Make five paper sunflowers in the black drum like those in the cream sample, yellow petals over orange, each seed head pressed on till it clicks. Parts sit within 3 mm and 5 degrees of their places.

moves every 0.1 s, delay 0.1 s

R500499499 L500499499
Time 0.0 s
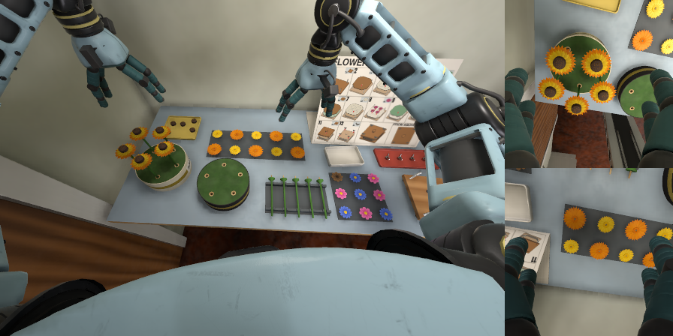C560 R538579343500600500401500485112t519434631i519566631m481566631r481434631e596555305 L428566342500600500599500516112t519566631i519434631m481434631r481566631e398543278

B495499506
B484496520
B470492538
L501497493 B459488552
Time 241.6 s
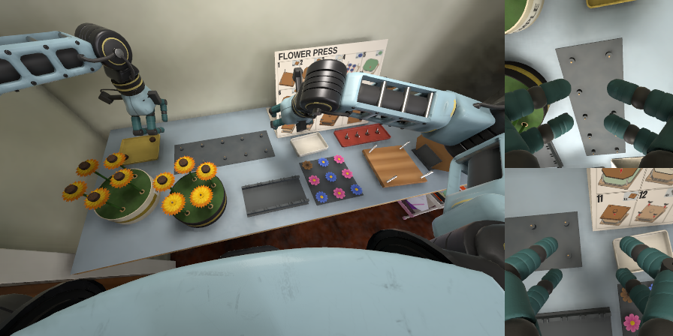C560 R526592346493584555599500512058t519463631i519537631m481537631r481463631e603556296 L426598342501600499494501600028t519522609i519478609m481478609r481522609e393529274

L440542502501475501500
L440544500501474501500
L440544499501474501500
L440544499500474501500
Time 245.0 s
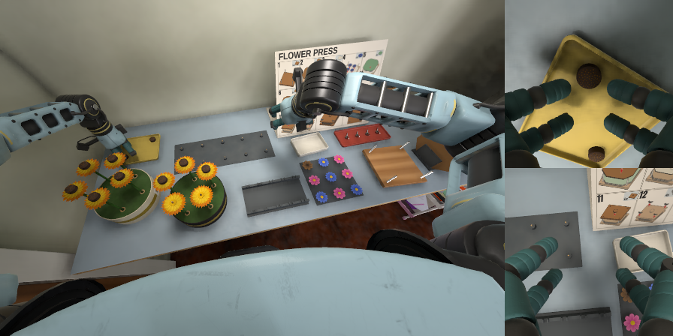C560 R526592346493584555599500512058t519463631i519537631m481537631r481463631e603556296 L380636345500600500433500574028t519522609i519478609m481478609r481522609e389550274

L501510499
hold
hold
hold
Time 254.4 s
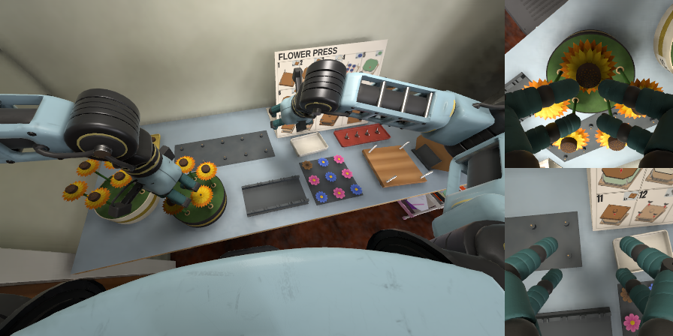C560 R526593347493584555599500512058t519463631i519537631m481537631r481463631e603556296 L454595288500600500407500538013t519514609i519485609m481485609r481515609e385524260

L500501499t500495500i500505500m500505500r500495500
L500502499t500495500i500505500m500505500r500495500
L500504499t500495500i500505500m500505500r500495500
L500506499t500496500i500505500m500505500r500495500
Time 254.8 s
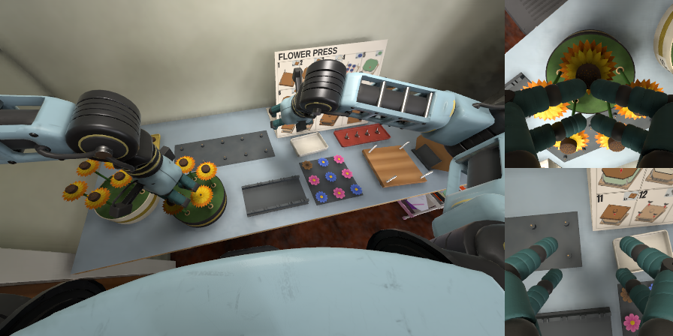C560 R526593347493584555599500512058t519463631i519537631m481537631r481463631e603556296 L454595288500600500407499538001t519508609i519491609m481491609r481509609e385524260

L500508499t500499499i500503498m500502498r500498498
L500510498t500497498i500506496m500505496r500495496
L500510499t500497498i500506495m500506495r500494495
L500510499
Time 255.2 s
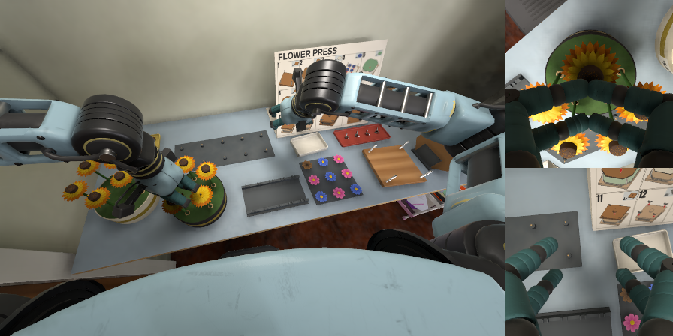C560 R526593347493584555599500512058t519463631i519537631m481537631r481463631e603556297 L454597288500600500407499538000t519505608i519494608m481494609r481506609e385525261

Lm500505497
L499505499i500505498
L499501499
L499497499
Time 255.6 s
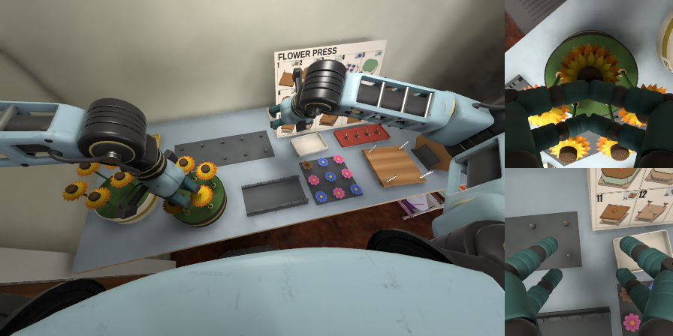C560 R526593347493584555599500512058t519463631i519537631m481537631r481463631e603556297 L454598288499600500407499538000t519505607i519494607m481494608r481506608e385525262

L499493499
L499491499
L500492499i500506497
hold
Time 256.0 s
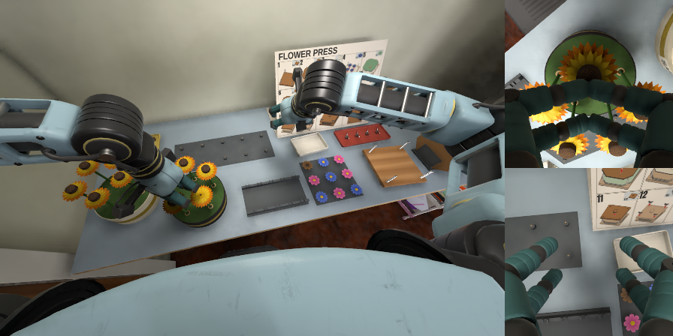C560 R526593347493584554599500512058t519463631i519537631m481537631r481463631e603556296 L454596288500600500407500538000t519505608i519494609m481494608r481506608e385525261

hold
L500499499
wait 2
L499497501500501500500t500498498i500504496m500503497r500497497e501497499
L497495506500503500500t500506500i500496499m500496499r500504499e501497499
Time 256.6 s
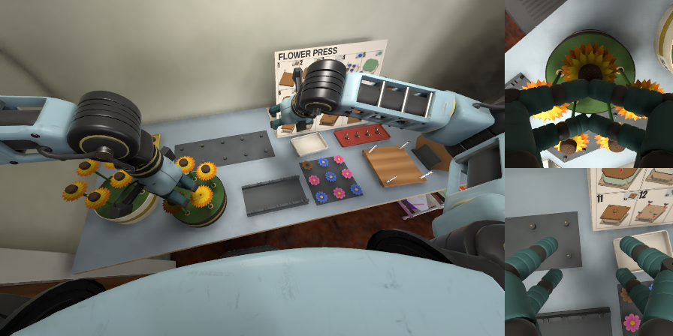C560 R526593347493584555599500512058t519463631i519537631m481537631r481463631e603556296 L454596288500600500407499538000t519505608i519494609m481494608r481506608e385525260

L492494520500508500500t500513501i500488500m500488501r500512501
L487495534500513500500t500515501i500486501m500485501r500515501
L482497547500518500500m500488501r500512501
L478499556500522500500t500505500
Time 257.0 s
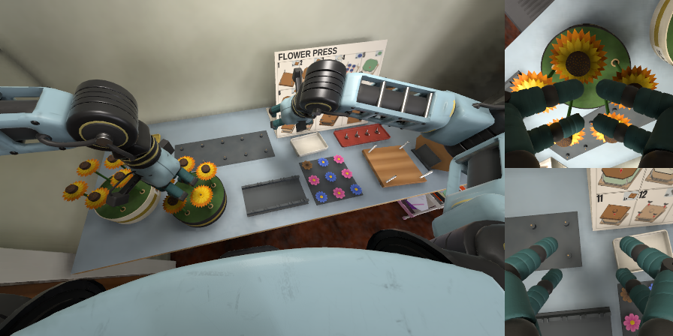C560 R526593347493584555599500512058t519463631i519537631m481537631r481463631e603556297 L452594293500600500410500544014t519516609i519486609m481486609r481514609e385525260

L476500562501524500500m500498500r500502500
L475501564501525500500t500499500e510505518
L475501564501525500500
L475502563501526500500
